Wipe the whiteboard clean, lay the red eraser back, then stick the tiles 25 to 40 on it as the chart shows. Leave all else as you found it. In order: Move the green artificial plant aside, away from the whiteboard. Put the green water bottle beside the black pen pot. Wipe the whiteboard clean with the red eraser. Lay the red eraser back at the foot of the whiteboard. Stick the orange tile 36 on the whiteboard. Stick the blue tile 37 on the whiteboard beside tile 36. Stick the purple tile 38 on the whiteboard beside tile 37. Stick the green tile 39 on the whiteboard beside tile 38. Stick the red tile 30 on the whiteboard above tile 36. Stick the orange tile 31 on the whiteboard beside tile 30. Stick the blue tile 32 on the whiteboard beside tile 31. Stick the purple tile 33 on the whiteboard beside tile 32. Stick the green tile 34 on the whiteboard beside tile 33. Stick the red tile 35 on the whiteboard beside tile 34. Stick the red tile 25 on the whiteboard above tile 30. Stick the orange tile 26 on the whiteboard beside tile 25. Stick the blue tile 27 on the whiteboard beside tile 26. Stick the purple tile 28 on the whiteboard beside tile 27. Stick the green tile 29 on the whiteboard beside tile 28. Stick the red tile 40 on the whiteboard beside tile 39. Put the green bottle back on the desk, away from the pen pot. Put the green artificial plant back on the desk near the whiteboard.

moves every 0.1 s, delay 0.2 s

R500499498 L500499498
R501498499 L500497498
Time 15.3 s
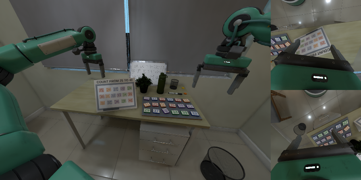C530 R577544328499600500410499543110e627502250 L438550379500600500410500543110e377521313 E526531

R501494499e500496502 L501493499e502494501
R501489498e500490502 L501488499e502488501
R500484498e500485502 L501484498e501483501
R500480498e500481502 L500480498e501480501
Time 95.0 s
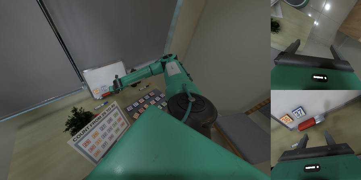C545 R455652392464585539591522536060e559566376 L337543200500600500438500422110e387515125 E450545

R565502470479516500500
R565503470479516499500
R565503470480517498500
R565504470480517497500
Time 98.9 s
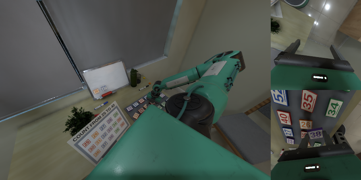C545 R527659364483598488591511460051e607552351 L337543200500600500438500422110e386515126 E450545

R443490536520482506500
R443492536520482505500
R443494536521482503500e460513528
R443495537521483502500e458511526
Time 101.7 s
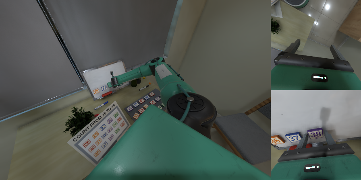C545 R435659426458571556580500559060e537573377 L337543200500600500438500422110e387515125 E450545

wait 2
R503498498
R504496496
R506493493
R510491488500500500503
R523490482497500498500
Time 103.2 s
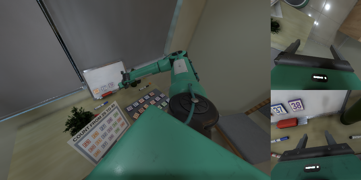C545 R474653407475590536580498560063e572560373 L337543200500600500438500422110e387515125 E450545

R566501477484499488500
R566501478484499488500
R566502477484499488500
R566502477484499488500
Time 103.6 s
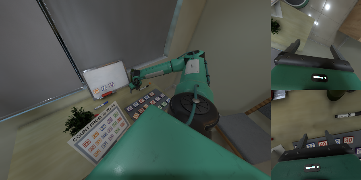C545 R503653398491599515578498562063e589558365 L337543200500600500438500422110e387515125 E450545

R567502477484499487500
R567503478484499488500
R566505478484500488500
R566507478484500488500e514498487
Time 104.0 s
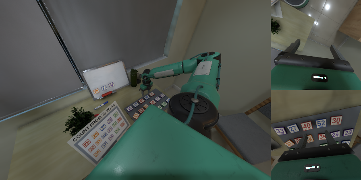C545 R531655389509599492577498564063e601556357 L337543200500600500438500422110e387515126 E450545

R564509479484499488500e511501489 Le499500502
R556513481486499490500
R545516485489499492500
R529517490493500494500
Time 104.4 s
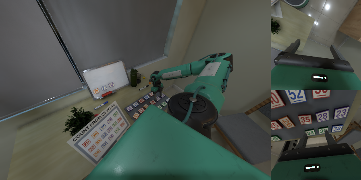C545 R559658381526592470576500565063e606555352 L337543200500600500438500422110e387515126 E450545

R514514496497500497500
R505507498499500499500
hold
R500499499
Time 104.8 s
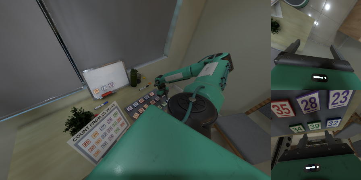C545 R569665377532587462576500565063e604555354 L337543200500600500438500422110e387515126 E450545

hold
hold
hold
hold
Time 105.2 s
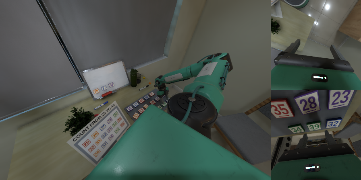C545 R569665377532587462576500565063e604555354 L337543200500600500438500422110e387515126 E450545

R499500499
hold
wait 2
R501504499
R501510498500501500500
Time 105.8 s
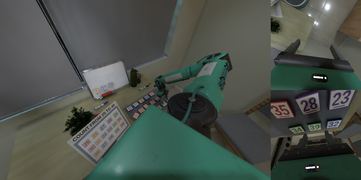C545 R569665377532587462576500565063e604556354 L337543200500600500438500422110e387515126 E450545

R501516498
R501518499500501500500
R500514499
R500507499
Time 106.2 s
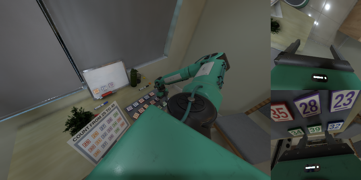C545 R569671377532587462577500564063e600557357 L337543200500600500438500422110e387515126 E450545

hold
hold
R501499499500500500479
hold
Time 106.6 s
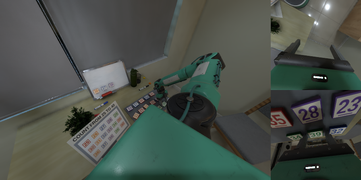C545 R569674377532587461577500564063e599557358 L337543200500600500438500422110e387515126 E450545

hold
hold
hold
hold
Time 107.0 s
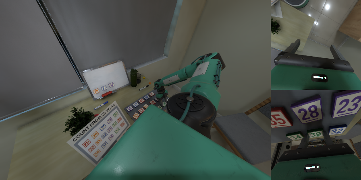C545 R569674377532586461577500564051e599557358 L337543200500600500438500422110e387515126 E450545

R500492499
R497483500501500501500
R487472505504500502500
R475465511506501504500
R458468519509501507500
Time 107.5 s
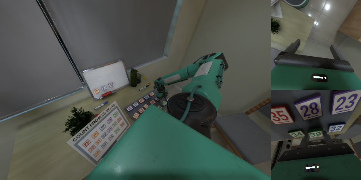C545 R566667378531588464577500564051e603556355 L337543200500600499438500422110e387515126 E450545

R445476525512501509500
R438484529514500509500
R437489530514501510500
R437491530514501511500
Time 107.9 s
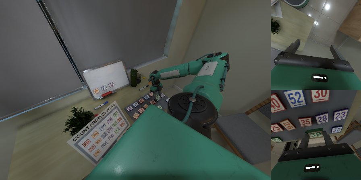C545 R544656388519596479578498563051e601556357 L337543200500600500438500422110e387515126 E450545

R437493530515501511500e474502519
R436494530515501511500e470501521
R436495531515501511500e467501521
R436496532515501511500e465502520
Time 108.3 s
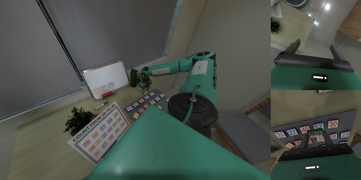C545 R516654401503600499579498561051e589558365 L337544200500600500438499422110e387515125 E450545

R436497532515500511500e462502519
R437497532515500511500e459504518
R438498532514501511500e458505516
R438499533514501511500e454506515
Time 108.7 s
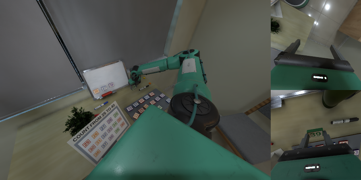C545 R488653414487597520580498560051e573558373 L337543200500600500438500422110e387515125 E450545

R440501534513501510500
R447504533511500508500
R457508531509500506500
R472508524505500504500
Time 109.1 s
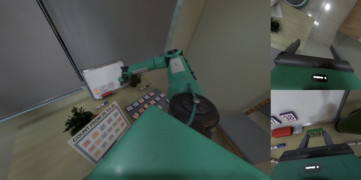C545 R462653428474590536581499559051e553562378 L337543200500600500438500422110e387515125 E450545

R486508515502500502500
R496504508
hold
hold
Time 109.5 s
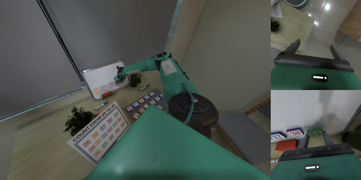C545 R453656435471587540581500559051e544565378 L337543199500600500438500422110e387515125 E450545

hold
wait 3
R502499499
hold
hold
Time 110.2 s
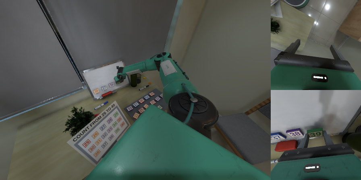C545 R453656435471587540581500559051e544565378 L337543200500600500438500422110e387515125 E450545

hold
R500501502
R498502504
R497502505
R498502505
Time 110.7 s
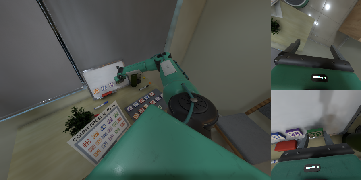C545 R453657436471587540580500559051e543566378 L337543200500600500438500422110e387515125 E450545

R499502503
R499500501500500500510
hold
R501499499
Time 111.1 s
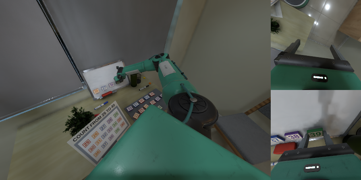C545 R452658438471587540581500559051e541567378 L337543200500600500438500422110e387515125 E450545

hold
hold
hold
R502498498
R504496496
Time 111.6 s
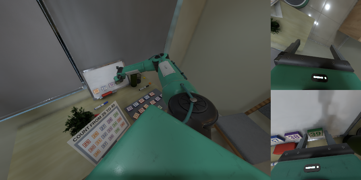C545 R452658438471587540581500559061e541567378 L337543200500600500438500422110e387515125 E450545

R506493492
R510491489
R522489482500501499500e522488499
R534489477498501497500
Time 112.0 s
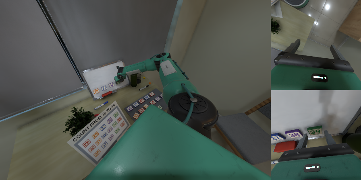C545 R454656435471587540581500559061e546565378 L337543200500600500438500422110e387515125 E450545

R548492475496501494500
R559496476494501492500
R563500479491501491500
R564503481489501490500
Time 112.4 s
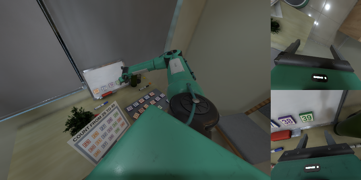C545 R474653426479591537581496558061e563560376 L337543200500600500438500422110e387515125 E450545

R565504482487501490500
R566505482486501490500e531495487
R566505483484501490500e528494487
R565505483483501490500e523497488
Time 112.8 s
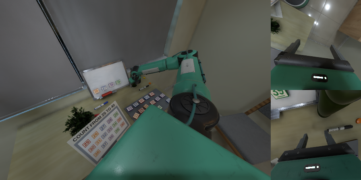C545 R502655418493598520581494558061e579558370 L337543200500600500438500422110e387515125 E450545

R565507483482501490500e519500489
R564509483481501490500e514500492
R556513485482501492500e505501498
R543516488484501494500
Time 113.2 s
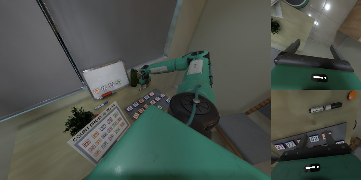C545 R529658412508600495582497558061e589558365 L337543200500600500438500422110e387515125 E450545

R526517492490500496500
R511515496496500498500
R503507498
R501501499
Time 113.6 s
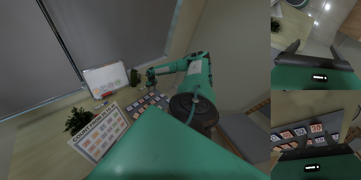C545 R542666409514597479582501558061e587559366 L337543200500600500438500422110e387515125 E450545

hold
hold
hold
hold
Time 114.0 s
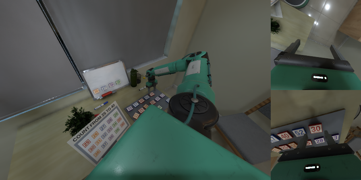C545 R542666409514597479582500557061e587559366 L337543200500600500438500422110e387515125 E450545

hold
R499498499
hold
R500499499
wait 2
R501502499
R502506499500500499500
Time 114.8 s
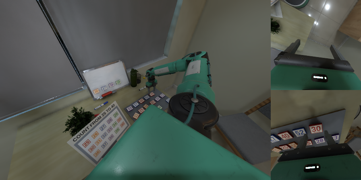C545 R542666409514597479582500557061e587559366 L337543200500600500438500422110e387515125 E450545

R502512499
R502515499
R502514500
R502511499
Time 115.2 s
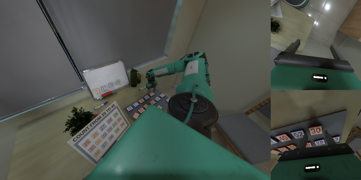C545 R542671409515597479582500557061e585560367 L337543200500600500438500422110e387515125 E450545

R500507499
R500503499
hold
hold
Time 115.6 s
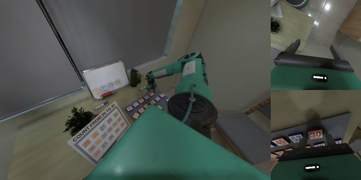C545 R542675409515597479582500557061e583561368 L337543200500600500438500422110e387515125 E450545

R501499499500500500481
hold
hold
hold
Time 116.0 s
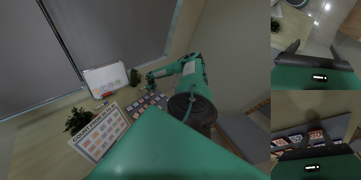C545 R543675409515597479582500557051e583561368 L337543200500600500438500422110e387515125 E450545

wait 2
R500492499
R498483499500499500500
R489472498502499502500
R476465497504500503500
R461465497507500505500
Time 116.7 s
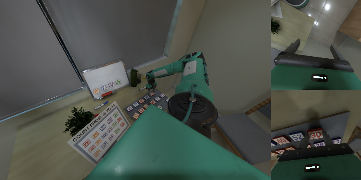C545 R542670408515597480581500558051e586560366 L337543200500600499438500422110e387515125 E450545

R447470497509500506500
R440475496510500507500
R437480496511500508500
R436483496512499509500
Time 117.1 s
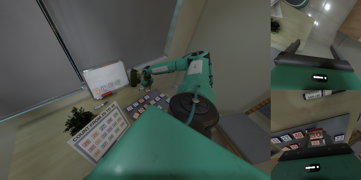C545 R523656407507599491582500558051e586558367 L337543200500600500438500422110e387515126 E450545

R436484496512499509500e474496514
R436486496511500508500
R435486497511500508500
R435488496512500509500
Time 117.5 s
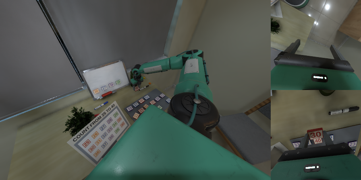C545 R495649405494600508581500559051e575557372 L337543200500600500438500422110e387515125 E450545

R436488496512500509500
R436488497512499508500
R436488497512499508500e455502510
R435489498512500509500e451501509
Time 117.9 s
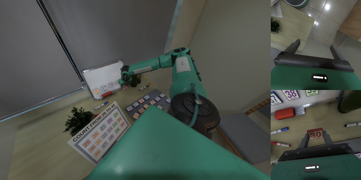C545 R466644403482595524581500559051e559558377 L337543200500600500438500422110e387515125 E450545

R435489498512500509500 Le500500502
R435489499512500508500
R435489500512500508500
R436494501512500508500
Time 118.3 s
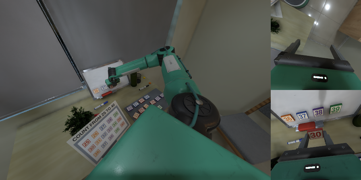C545 R437639402470587540581500559051e537557379 L337543200500600500438500422110e387515125 E450545

R437494504511499508500
R445498508509499507500
R455502513507500505500
R472505513505500503500
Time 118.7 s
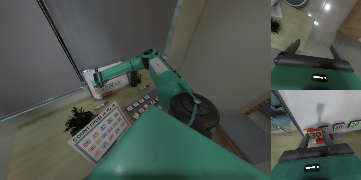C545 R409637402461576553580500560051e516563376 L337543200500600500438500422110e388515125 E450545

R487506512e482505494
R497504508
R501500503
hold
